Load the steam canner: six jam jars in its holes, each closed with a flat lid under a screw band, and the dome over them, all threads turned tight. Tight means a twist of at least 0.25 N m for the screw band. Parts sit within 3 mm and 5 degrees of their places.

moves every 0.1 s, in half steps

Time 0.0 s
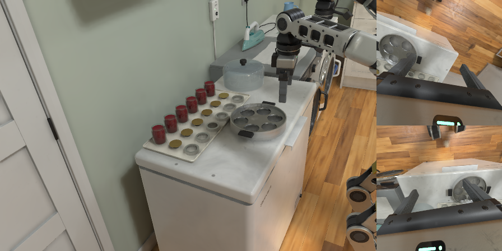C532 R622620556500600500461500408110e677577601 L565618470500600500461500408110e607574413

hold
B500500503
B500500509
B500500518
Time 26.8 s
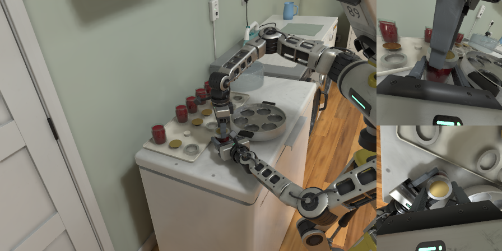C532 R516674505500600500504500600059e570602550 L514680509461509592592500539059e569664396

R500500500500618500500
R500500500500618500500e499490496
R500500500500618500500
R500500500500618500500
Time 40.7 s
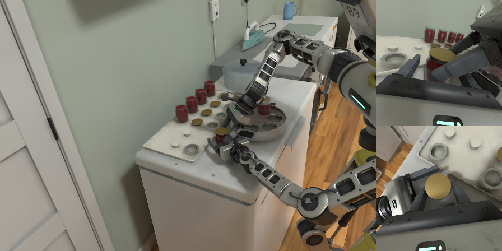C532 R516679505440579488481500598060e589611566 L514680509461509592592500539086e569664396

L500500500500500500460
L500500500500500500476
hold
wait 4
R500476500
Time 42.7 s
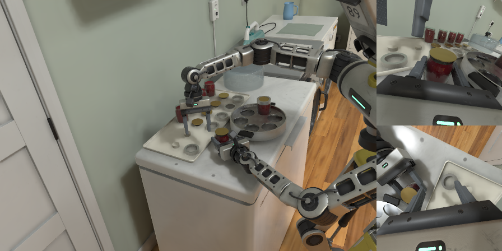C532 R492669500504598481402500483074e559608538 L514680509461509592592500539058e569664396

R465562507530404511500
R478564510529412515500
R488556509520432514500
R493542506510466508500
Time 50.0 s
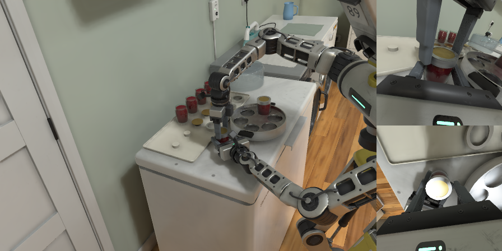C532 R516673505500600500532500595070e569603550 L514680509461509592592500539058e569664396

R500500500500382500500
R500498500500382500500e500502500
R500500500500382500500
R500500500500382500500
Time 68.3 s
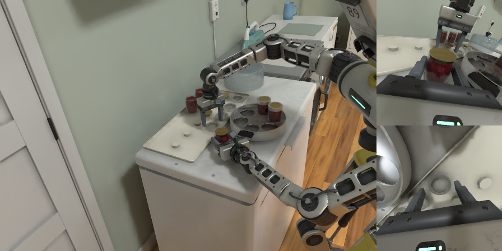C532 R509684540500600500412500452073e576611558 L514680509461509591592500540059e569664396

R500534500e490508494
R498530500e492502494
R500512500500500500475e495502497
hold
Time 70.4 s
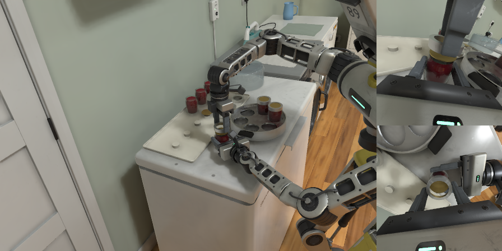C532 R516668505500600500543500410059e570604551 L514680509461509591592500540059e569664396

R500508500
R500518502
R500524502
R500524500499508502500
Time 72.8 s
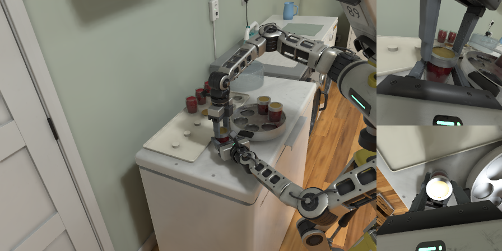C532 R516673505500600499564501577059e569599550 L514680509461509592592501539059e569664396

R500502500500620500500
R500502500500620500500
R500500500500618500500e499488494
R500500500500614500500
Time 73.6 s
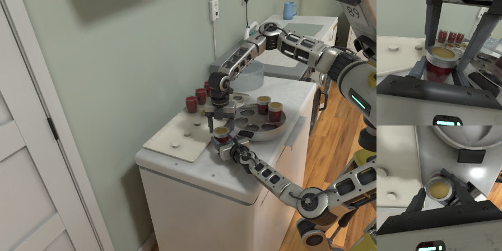C532 R516674505500600500598500480070e569597548 L514680509460509591592500540059e569664396

R500498500500388500500e500504502
R500498500500382500500
R500498498500382500500
R500500500500382500500
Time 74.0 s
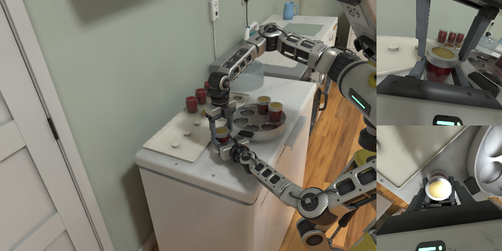C532 R516674505500600500577500564070e569599549 L514680509461509591592500540059e569664396

R500500500500382500500
R500500500500382500500e500504502
R500500500500382502500
R500498500500382502500
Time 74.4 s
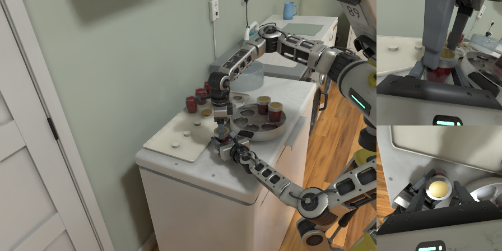C532 R516674505500600500498500600070e569600550 L514680509461509591592500540059e569664396

R500500500500382500500
R500500500500382498500e500502500
R500500500500382500500
R500498498500386500500
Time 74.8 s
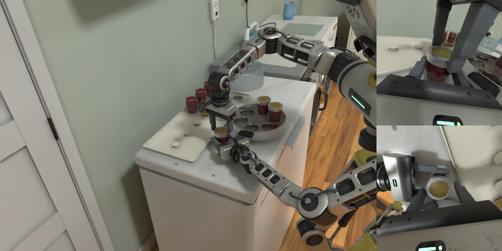C532 R516673505500600500421500561070e569602550 L514680509461509591592500540059e569664396

R502500500500406500500
R500500500500440500484
R500500500500512500500
R500500500500582500500e500492498
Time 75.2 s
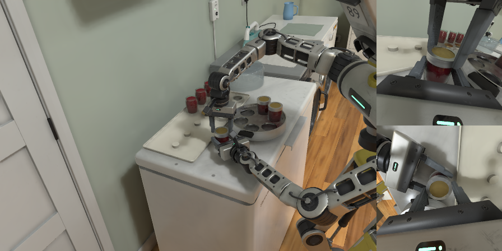C532 R516674505500600500412500547059e569603551 L514680509461509591592500539059e569664396

R500500500500614500500
R500500500500618500500
R500500500500618500500e501490498
R500500500500620500490
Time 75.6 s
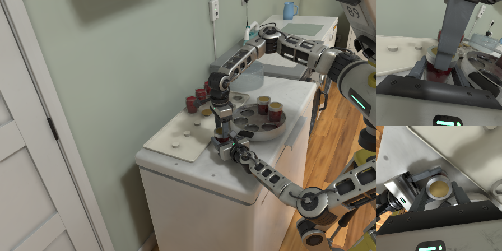C532 R516674505500600500481500598059e569601550 L514680509461509591592500539059e569664396

R500498500500620500500
R500500500500618500500
R500500500500618500500e501486498
R500500500500618500500
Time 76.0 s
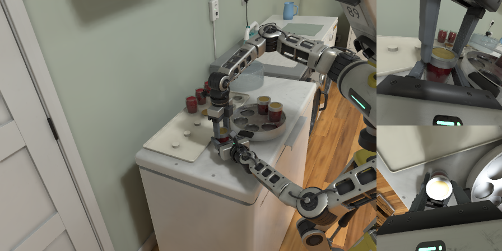C532 R516674505500600500565500576059e569599549 L514680509461509592592500539059e569664396

R500500500500618500500
R500500502500618500500
R500500502500618500500 L500498498502500500500
R500500500500618500500e499486494
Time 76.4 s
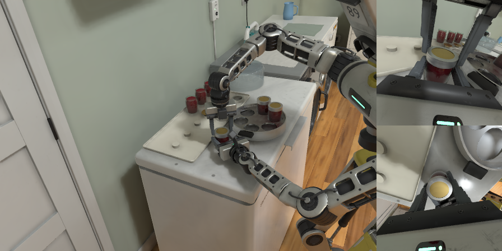C532 R516674505500600500600500499060e569598549 L514680509463509592593500537059e569664395

R500500500502598500500
R500500500500574500500
R500500500500542500500
R500500500500516500500
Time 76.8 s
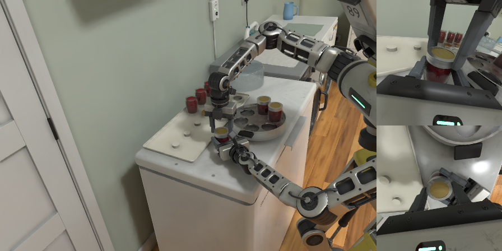C532 R516674505500600500591500458059e569596548 L514680509462509592593500538059e569663396

R500500500500506500500
hold
L500500500500496500531
hold
hold
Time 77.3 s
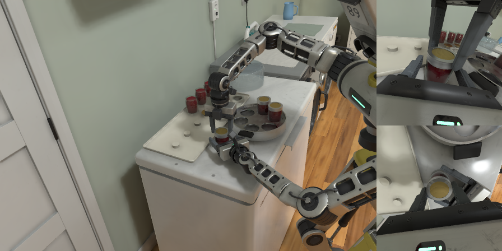C532 R516674505500600500590500456059e569596548 L514680509461509592592500539090e569664396

hold
R500494500
R500476500500498500500
R500450500500492500500
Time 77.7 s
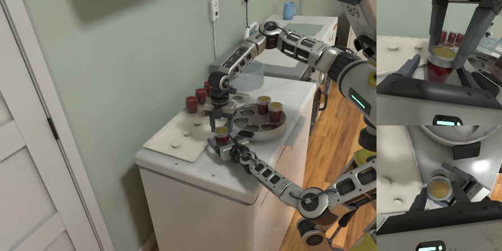C532 R516672505500600500590500456059e569595548 L514680509461509592592500540090e570664396

R503416505500478500500
R510390514500464502500
R520388530500458500500
R532402546500456500500
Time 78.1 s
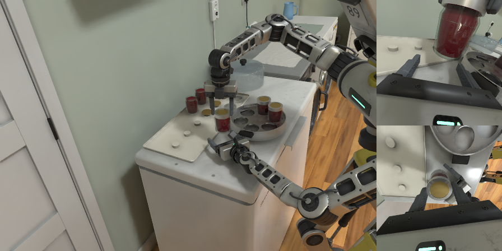C532 R518651508500600500598500478059e576590552 L514680509461509592592500540090e570664396

R546426567500456500500
R559448586500456500500e576512555
R566476599500456500500e585532559
R570498604500454500500e589552558
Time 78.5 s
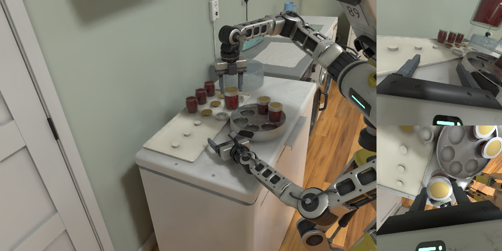C532 R530639526499600500599501512059e592593563 L514680509461509592592500540090e569664396

R570518606501454498500
R569534602501454498500
R559554586502456500500
R546568569500460500500
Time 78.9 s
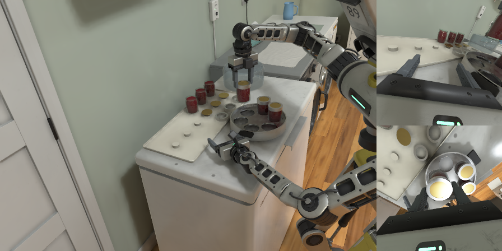C532 R544647548499600500589501545059e610609573 L514680509461509592592500540090e569664395

R530574544500466498500
R516570523500472500500
R506552509502484500500
R502530501
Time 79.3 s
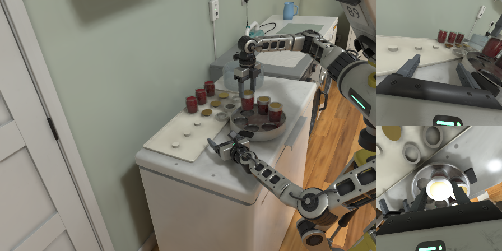C532 R549661554500600500578500562059e618617574 L514680509461509591592500540090e569664395

R500512500
R500502500
hold
hold
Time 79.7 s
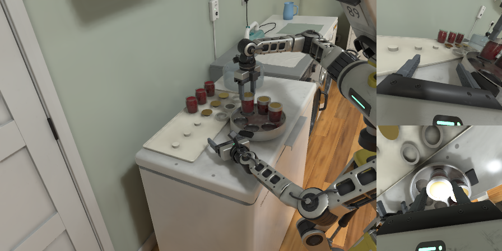C532 R549663554500600500578500562059e618617574 L514680509461509591592500540090e569664396

R500508500
R498518500
R498526500
R500528500
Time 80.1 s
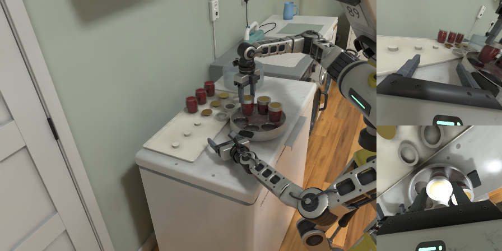C532 R548668554500600500578500562059e618617574 L514680509461509591592500540090e569664396

R502520500
R500510500500500500511
hold
hold
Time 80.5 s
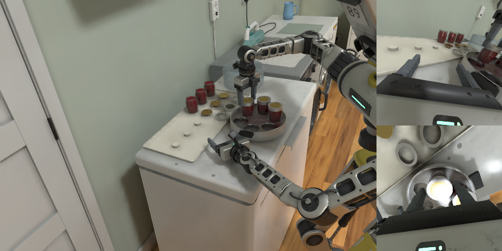C532 R549670554500600500578500562070e618617574 L514680509461509591592500540090e569664396

hold
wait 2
R500482500500498502500
R496464501
R479462507505494503500
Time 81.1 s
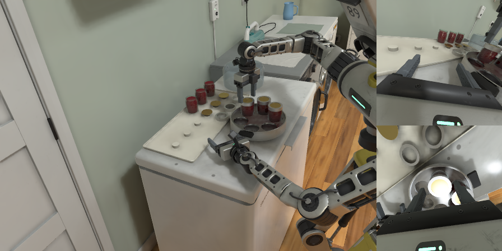C532 R548665555499600501578500563070e618617574 L514680509461509591592500540090e569664396

R456472515510490506500
R426492527513484511500
R402510535514480515500
R390528540517478518500
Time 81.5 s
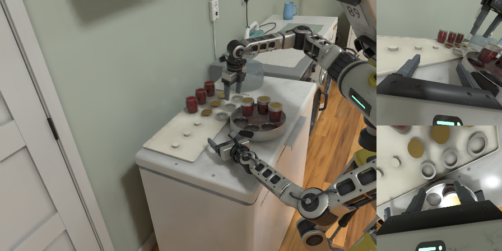C532 R530664561490599510569500573070e608610572 L514680509461509591592500540090e569664396

R387540541518476520500
R390548540516476521500
R398554536516478521500
R422554528513482517500
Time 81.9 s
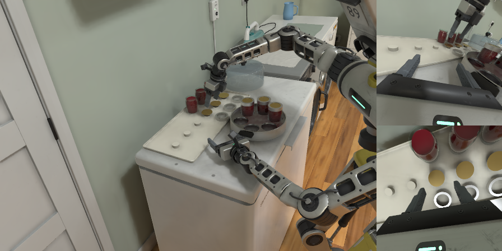C532 R507675569474595518556500583070e593608568 L514680509460509591592500540090e569664396

R449548517508486515500
R475538508504492509500
R493528504
R500514502
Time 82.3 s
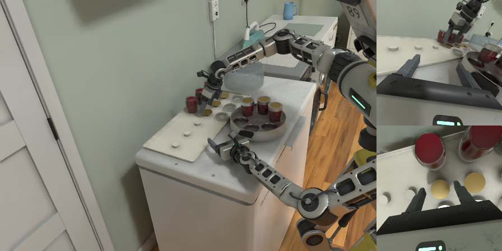C532 R503683571468593519551500586070e589610566 L514680509461509591592500540090e569664396

R500504500
hold
hold
R502516500
R502528500
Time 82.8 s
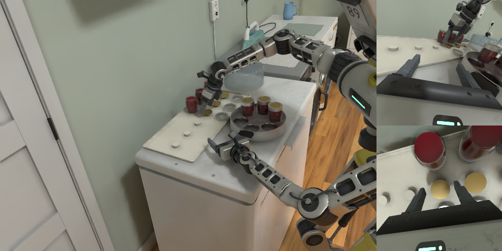C532 R503684570468593519551500586070e589610566 L514680509461509591592500540090e569664396

R502522500
R500508500
hold
hold
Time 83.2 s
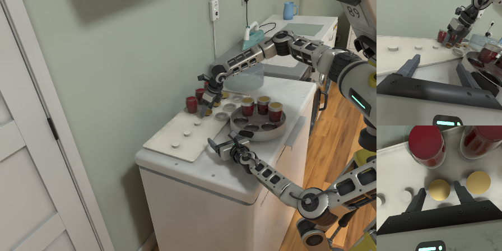C532 R503687570468593519551500586070e588611565 L514680509461509591592500540090e569664396

R500500500500500500471
hold
hold
hold
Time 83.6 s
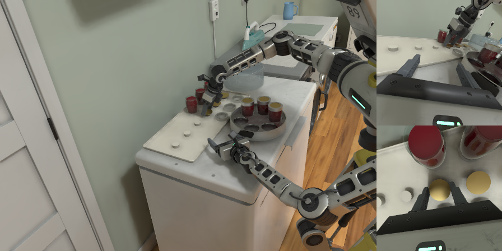C532 R503687570468593519551500586050e588611565 L514680509461509591592500540090e569664396

R500498500
R500484500
R496468501
R491448504
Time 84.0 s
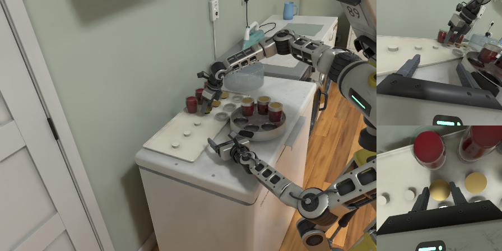C532 R502682571468593519551500586050e589610566 L514680509461509591592500540090e569664396

R486432510
R486438510
R487450507
R493464504
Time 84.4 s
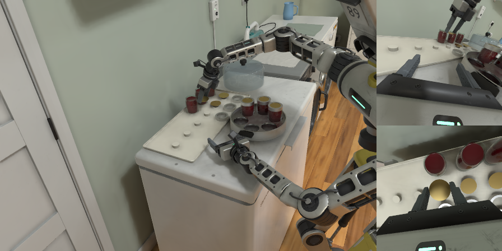C532 R499669572468593519551500586050e588607565 L514680509461509591592500540090e569664396

R498474500
R500486500
hold
hold
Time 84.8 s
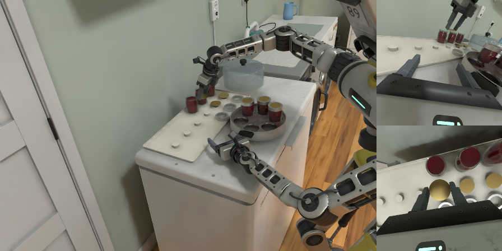C532 R499667572468593519551500586050e589606565 L514680509461509591592500540090e569664396

R473504517
R446506532
R435508537 L498500500
R441506536
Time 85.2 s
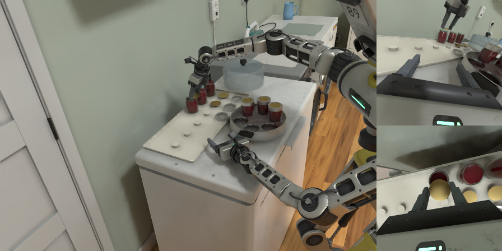C532 R489668579468593519551500586050e579607559 L514680509460509591592500540090e569664396

R464508521
R489510507
R498508500
R500506500500500500520
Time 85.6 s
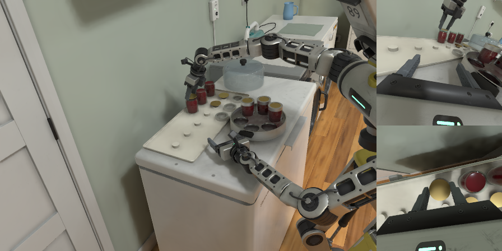C532 R486670581468593519551500586051e573610555 L514680509461509591592500540090e569664396

hold
hold
hold
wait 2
R505526497
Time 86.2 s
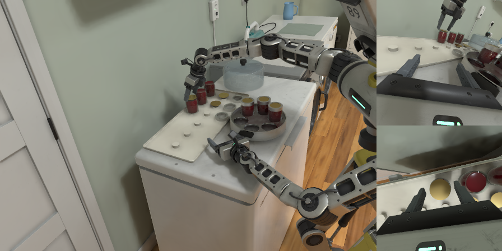C532 R486671581468593519551500586070e573610555 L514680509461509591592500540090e569664396

R509548496
R508540498
R502516500500500500477
hold
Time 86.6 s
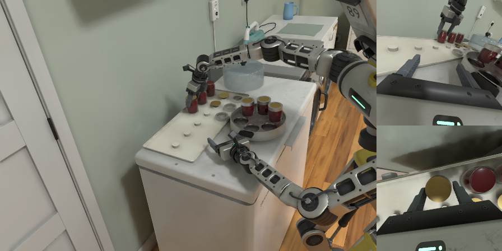C532 R487677580468593519551500586059e574612556 L514680509461509591592500540090e569664396

R500500500
hold
R502498500
R503482495
R505466486500496500500
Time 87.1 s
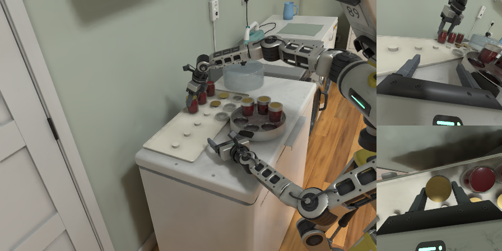C532 R487677580468593519551500586060e575612557 L514680509461509591592500540090e569664396

R514462457500488502500
R528470425500478502500e543474530
R541476395500470500500e547474529
R548480372500466500500e541484525
